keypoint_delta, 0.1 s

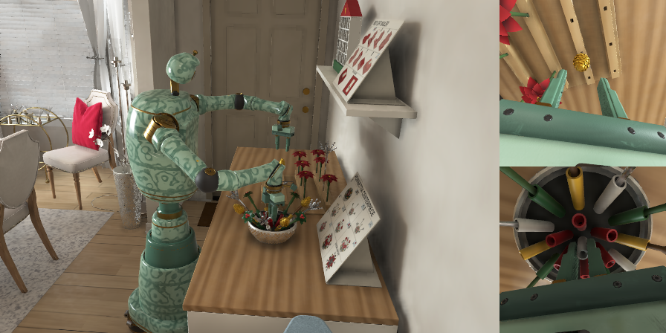R 111 785 1499, 0 100 0, 39 0 -92, 15. L 188 662 2058, 0 100 0, -86 0 52, 48. Base. Camera 1691, 1 35 94, 100 -2 0

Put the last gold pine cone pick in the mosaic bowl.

R499502501506501485494501512 L500502500501499500501499500 B500500500
